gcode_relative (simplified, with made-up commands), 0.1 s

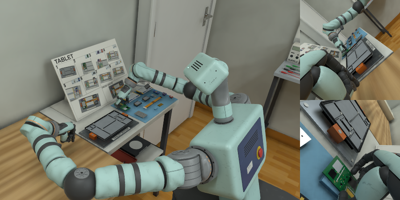R 685 -127 -1, 13 -1 -99, 7 100 0, 22, tips 14 15 91, 14 62 92, 5 37 57. L 602 269 69, 3 -33 -94, -8 94 -33, 0, tips 18 -37 67, 15 -39 104, 5 -37 62. Base. Camera -104 866 814, 46 -73 -52, -81 -58 10

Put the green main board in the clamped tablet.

T1 G91 G1 X-0.5 Y1.7 Z5.5 A0.0 B0.0 C0.0 S7.0
